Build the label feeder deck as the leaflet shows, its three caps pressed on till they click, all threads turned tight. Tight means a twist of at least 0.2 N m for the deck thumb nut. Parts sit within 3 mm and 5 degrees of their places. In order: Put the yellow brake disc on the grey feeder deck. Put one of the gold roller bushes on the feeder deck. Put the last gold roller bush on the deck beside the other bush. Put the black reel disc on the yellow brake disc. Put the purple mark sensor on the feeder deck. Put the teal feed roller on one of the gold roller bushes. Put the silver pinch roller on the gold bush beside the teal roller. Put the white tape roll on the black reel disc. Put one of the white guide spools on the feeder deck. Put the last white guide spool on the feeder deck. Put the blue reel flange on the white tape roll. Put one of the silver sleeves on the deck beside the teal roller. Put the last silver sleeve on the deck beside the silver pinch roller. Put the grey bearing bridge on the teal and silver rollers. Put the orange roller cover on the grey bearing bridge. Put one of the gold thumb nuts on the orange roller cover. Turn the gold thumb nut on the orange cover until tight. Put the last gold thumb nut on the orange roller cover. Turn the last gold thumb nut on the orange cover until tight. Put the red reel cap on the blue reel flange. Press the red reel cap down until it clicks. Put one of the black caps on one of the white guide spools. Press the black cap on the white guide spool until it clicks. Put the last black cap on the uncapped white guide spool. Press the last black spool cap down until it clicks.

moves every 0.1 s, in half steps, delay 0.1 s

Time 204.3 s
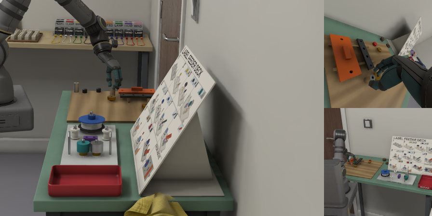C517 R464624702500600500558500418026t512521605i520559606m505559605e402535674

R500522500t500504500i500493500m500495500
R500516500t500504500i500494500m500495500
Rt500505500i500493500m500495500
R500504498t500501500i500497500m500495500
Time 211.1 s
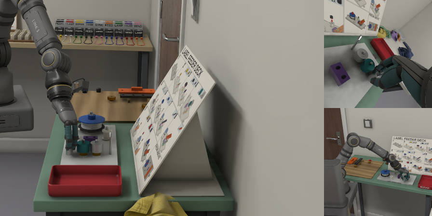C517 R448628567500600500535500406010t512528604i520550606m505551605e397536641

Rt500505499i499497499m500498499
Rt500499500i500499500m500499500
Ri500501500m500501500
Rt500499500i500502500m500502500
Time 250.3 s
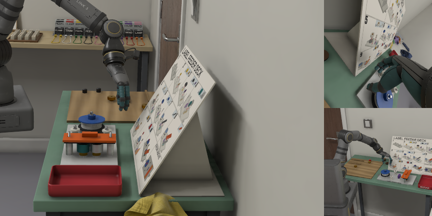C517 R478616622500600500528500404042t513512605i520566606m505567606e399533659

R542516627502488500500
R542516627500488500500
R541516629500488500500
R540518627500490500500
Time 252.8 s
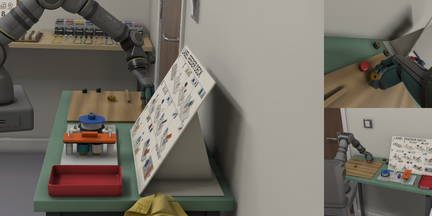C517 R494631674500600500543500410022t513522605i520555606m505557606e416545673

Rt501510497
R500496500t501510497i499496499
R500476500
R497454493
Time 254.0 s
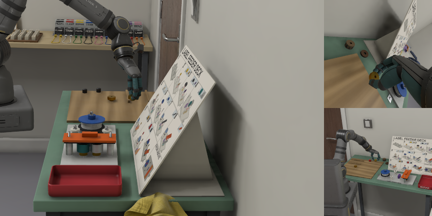C517 R483617647500600501543500410020t514523604i520555605m506556606e401534665

R441484369t500510498
R443484367
R443484367
R443484367
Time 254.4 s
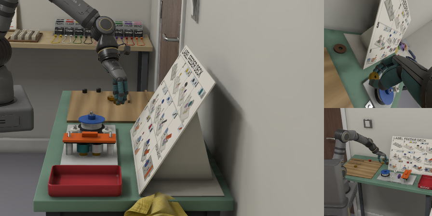C517 R473614625500600501543501410020t513523605i520554605m506556605e392530661

R443484369
R443484369
R443484369
R443484367
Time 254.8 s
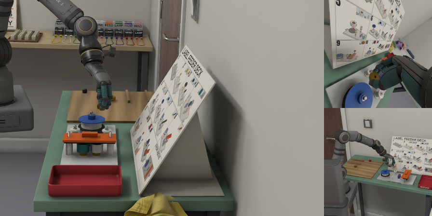C517 R463612603500600501543501410020t513523605i520554605m506556606e388529658

R443484369
R445486370
R447492378
R452502390
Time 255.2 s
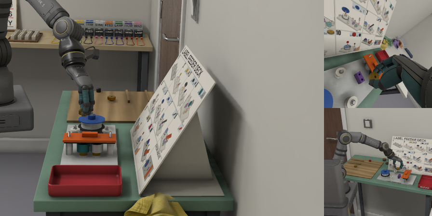C517 R454609581500600501543501410020t513523605i520554605m506556606e388530653

R464518418e505516454
R476530445
R488526473t499511497i500496499m499494498
hold
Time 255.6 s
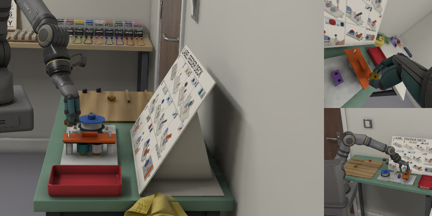C517 R448612567500600501543501410020t513523605i520554605m506556606e389532645

R500504498498500500500
hold
hold
hold
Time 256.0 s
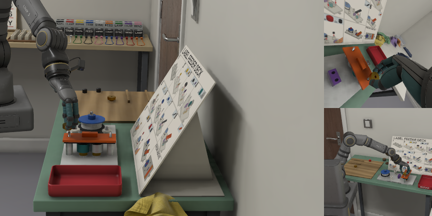C517 R447614566500600500543500410019t513523605i520554605m505556606e389533644

hold
R504500501
R506502501
R506506501
R504512501
R502518500
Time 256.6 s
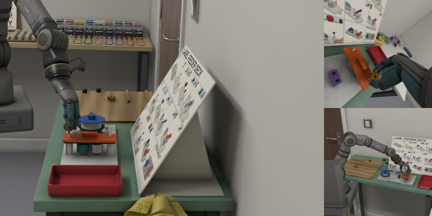C517 R448614566500600500543500410019t513523605i520554605m505556606e390533644

R500522500
R500516500
hold
R500502500
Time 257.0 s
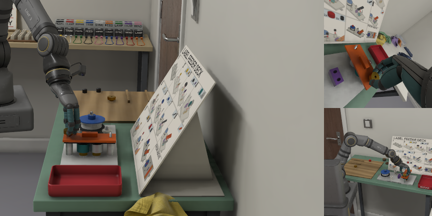C517 R448617567500600500543500410019t512523605i520554605m505556606e391534643

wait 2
Rt500505499i499498500m500497499
Rt500499500i500499500m500499500
Ri500501500m500501500
Rt500499500i500502500m500502500
Rt500498500i500503500m500503500
Rt500497500i500503500m500503500
Rt500492500i500509500m500508500
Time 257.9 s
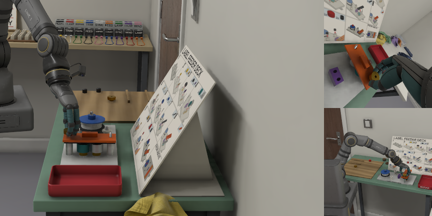C517 R448618566500600500543500410024t513521605i520556606m505558606e391534643

Rt500490500i500512500m500510500
hold
hold
hold
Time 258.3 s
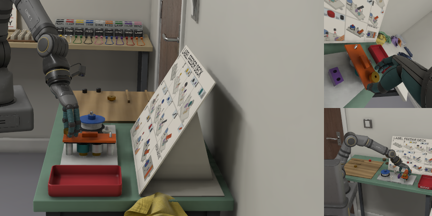C517 R448618566500600500543500410044t512511605i520568606m505568606e391534643

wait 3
R504500493
R508500481
R520502476
R536502480
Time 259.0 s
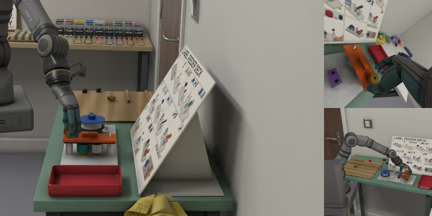C517 R449618565500600500543500410046t512510605i520569605m505569606e391534642

R543500482
R541500473
R524500460t502506500
R499500452t500508500
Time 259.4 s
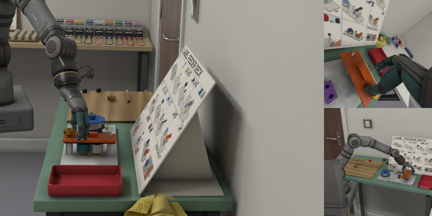C517 R455618561500600500543500410052t513505605i520569605m505569606e395537639

R475500459t499508500
R457500475t497506500
R453500499t495504500
R461498526t496501500
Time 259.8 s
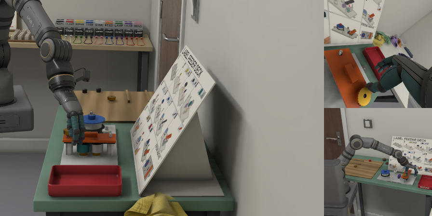C517 R451618555500600500543500410042t514514605i520569605m505569606e395539635

R480500541t498498500
R503500548t500496500
R526500539t502494500
R545500525t504494500
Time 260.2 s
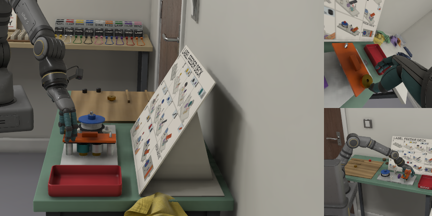C517 R447618560500600500543500410041t509515604i520569605m505569606e392536639

R552500504t507495500
R548500479t510501501
R528500459t509506501
R501498451t505508500
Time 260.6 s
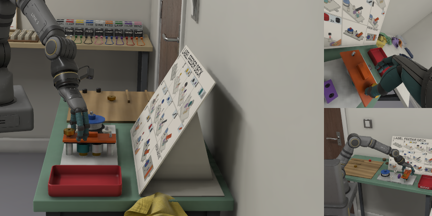C517 R455618561500600500543500410053t514503604i520569605m505569606e395537639

R476498461t501507500
R458500480t498505500
R454500502t497503500
R460502523t495500500
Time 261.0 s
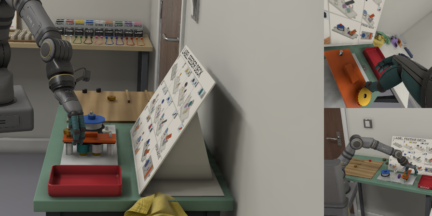C517 R451618555500600500543500410042t519514604i520569605m505569606e395539635

R478502540t494496500
R503502550t495493500
R527500543t498491501
R546500529t501491501
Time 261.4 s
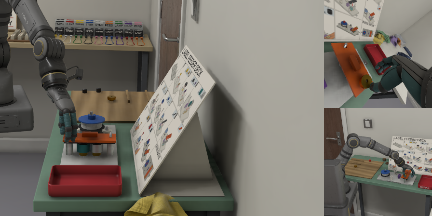C517 R447618560500600500543500410041t508516604i520569605m505569606e392536638

R552500506t506493501
R548500480t510498501
R528500461t510505501
R503500453t507509500
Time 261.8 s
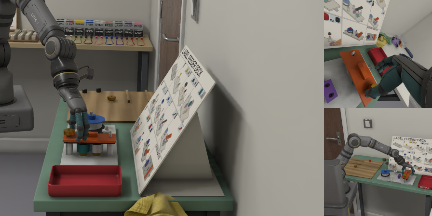C517 R454618561500600500543500410056t512500604i520569605m505569606e395537639

R479500460t502511500
R458500476t499510500
R453500499t495507500
R458500523t494503500
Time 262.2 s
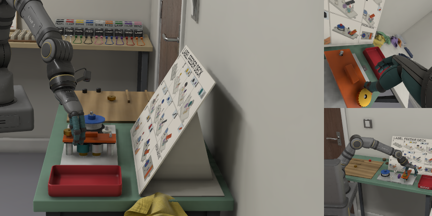C517 R451618555500600500543500410043t521513604i520569605m505569606e395539635

R476502542t492498500
R501502549t493494500
R527502543t496490501
R546502529t500489501e516504504
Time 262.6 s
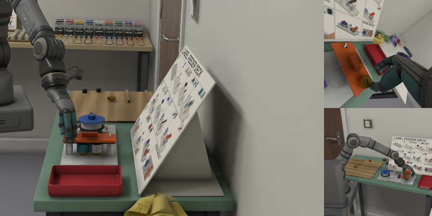C517 R447618560500600500543500410038t508518603i520569605m505569606e392536639

R554500507t506490501
R549500483t511496501
R530500462t512504501
R501500451t508508501
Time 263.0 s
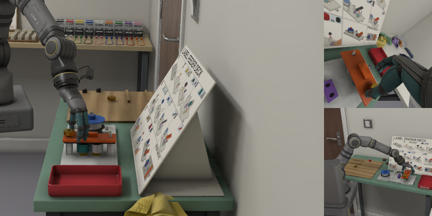C517 R454618562500600500543500410056t509500604i520569605m505569606e395537638

R477500460t503510500
R458500476t499510500
R453500499t496507500
R458500523t494503500
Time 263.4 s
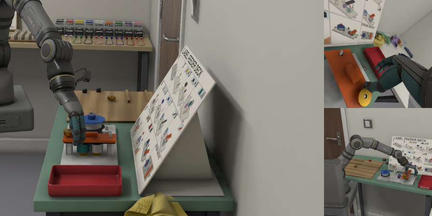C517 R451618555500600500543500410043t521513604i520569605m505569606e395539634

R478502542t492498500
R501502549t493494501
R517502551t496490501
R518498547t500488501
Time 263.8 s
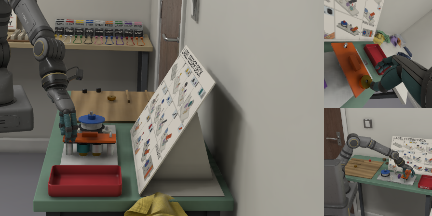C517 R447618560500600500543500410037t508519604i520569605m505569606e392536638

R516496539t506489501
Rt507494501
Rt504499500
R501500502t502503500
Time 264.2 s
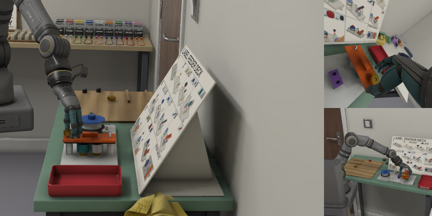C517 R449618566500600500543500410050t512506605i520569605m505569606e392534642

R501500502
hold
R500500500t500501500
R500500490
R503502478
R520502478
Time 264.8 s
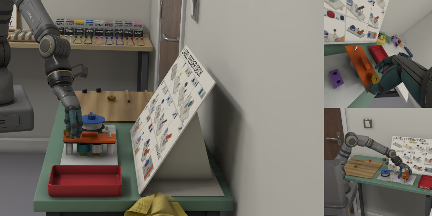C517 R449618566500600500543500410047t513510605i520569605m505569606e392534642

R535502484
R542502479
R535502467t501506500
R513500456t501507500
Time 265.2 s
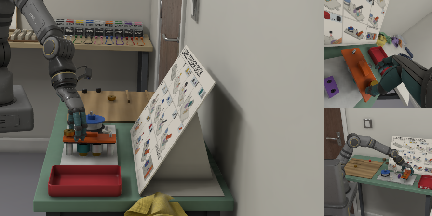C517 R453619563500600500543500410052t512505604i520569605m505569606e395537639

R486500454t499508500
R465500467t498506500
R454500487
R457500515t498500500
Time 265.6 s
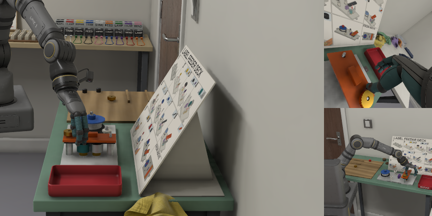C517 R453619555500600500543500410044t514512605i520569605m505569606e395539634

R469500534t499498500
R491500545t500496500
R514500546t501494500
R537500535t502493500
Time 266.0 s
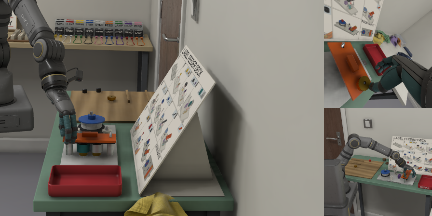C517 R447619558500600500543500410041t511516604i520569605m505569606e392536638

R552500516t505494500
R551500492
R540498468t508503501
R514498456t505506501
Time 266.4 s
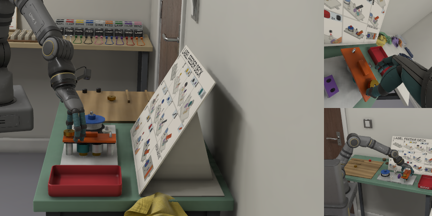C517 R452619563500600500543500410053t509503604i520569605m505569606e395537639

R491498453t502508501
R480498462t500507500
R479494475t496506500
R489484495t496503500
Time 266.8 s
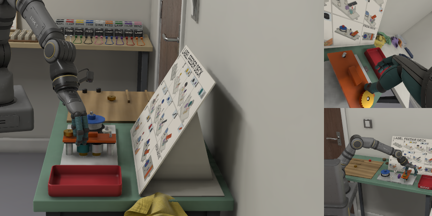C517 R454619555500600500543500410046t518510605i520569605m505569606e396540634

R490474516t497500500
R481476555t498498500
R471486586500494500500
R475496580502468500500
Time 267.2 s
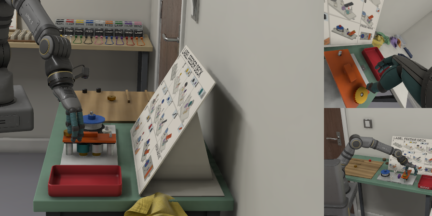C517 R451616555500600500543500410044t514512605i520569605m505569606e393537636

R485502548501438502500
R494502515501414502500
R500498500500408500500e424520429
R503494497499432498500
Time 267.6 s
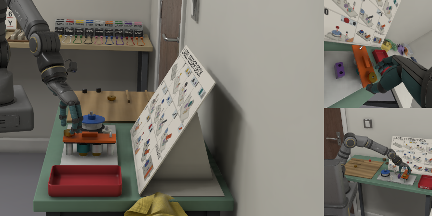C517 R447616567499600501566501424046t513510605i520569605m505569606e384533639

R503494497499462496500
hold
hold
hold
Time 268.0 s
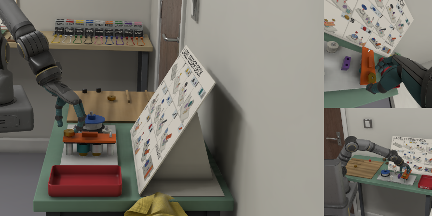C517 R448615567500600500585500447046t513510605i520569605m505569606e377536632

hold
R502506500t499505500i500495500m500494500
R501514502
R501518502i500495500m500494500
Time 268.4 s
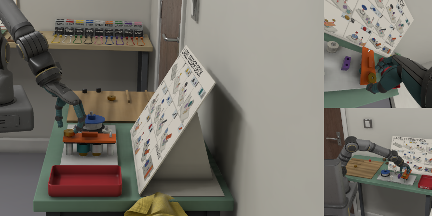C517 R448615566500600500585500448044t513511605i520568606m505568606e377536631

R502518500t500504500i500494500m500494500
Rt500505500i500494500m500494500
R500506500i500494500m500494500
Rt500505500i500494500m500494500
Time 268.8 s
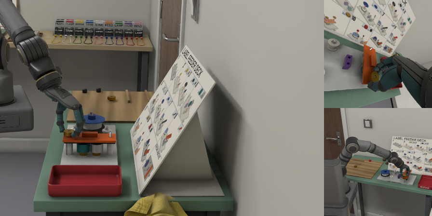C517 R448618566500600500585500448029t513517605i520559606m505559606e377537630

Rt500505500i500494500m500494500
Rt500506500m500499500
Rt500506500i499499500m500500499
Rt500504499i499496499m500496498
R501500502500504502500t501508497i499493498m500492497
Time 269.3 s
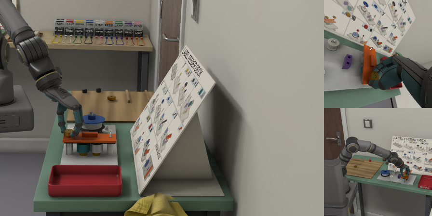C517 R448618566500600500585500448022t513522605i521556606m505556606e377537630

R501502502501530502500t501513496i499490497m500490497
R501502502501560502500
R501500502500584500500
R501500502500594500500t503513496
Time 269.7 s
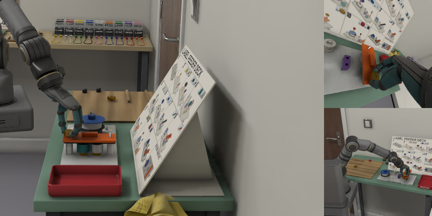C517 R448619566499600501577501437019t511523604i521555606m505554606e381535633

R500498502498594500500
R500498502498582500500
R500498502498566500500
R500498502498554500500
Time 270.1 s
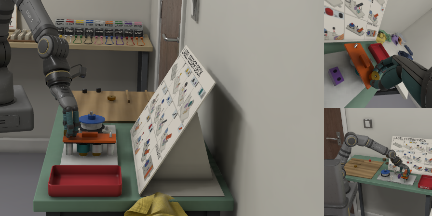C517 R448619566500600501536501407019t511523604i521554605m505555606e394534644

R500496502498548501500
R501498502498548501500t505513497
R501498502500548502500
R501498502500546500500
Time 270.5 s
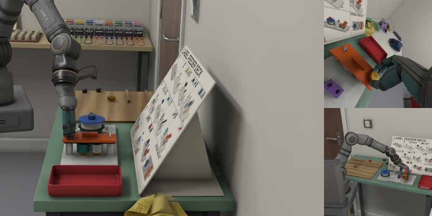C517 R448619566500600500510500401019t511523604i521554605m505555606e400536648

R501498502500546500500
R501498502500546500500
R501498502500546500500t506513496e528520494
R501498502500546500500
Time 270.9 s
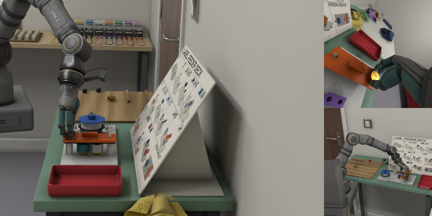C517 R448619566500600500480500402019t511523604i521554605m505555606e406539649

R500498502500546500500
R500498502500546500500
R502498500500546500500t508513496m499491496
R502498500500546502500
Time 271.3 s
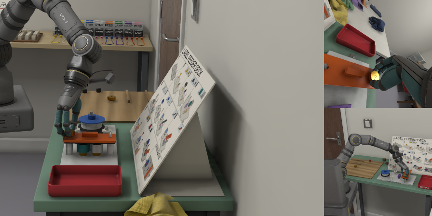C517 R448619567500600500456501410019t510523604i521554605m505555606e410542647

R502498500500546500500
R501498502500546500500
R501498502500544500500
R501498502500532500500
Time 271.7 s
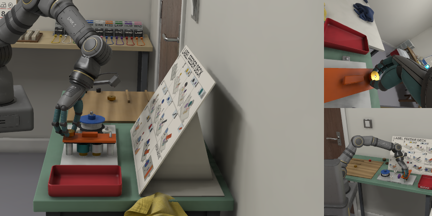C517 R448619566500600500434500425019t510523604i521554605m505554606e415547645

R502498500500518500500t510514497i497492498
hold
hold
hold
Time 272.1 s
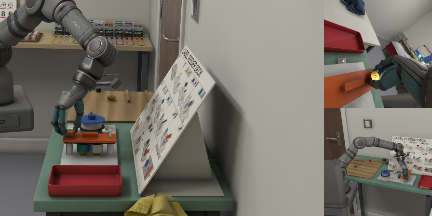C517 R448619566500600500424500435019t514523604i521554606m505555606e417551644

Rt503513496
Rt501506499i499496499m500495499
Rt499500500i500499500m500499500
Rt500499500i500501500m500501500
Rt500499500i500502500m500502500
Rt501498500i500502500
Rt501497500i500503500m500502500
Rt499493499i499508499m500506499
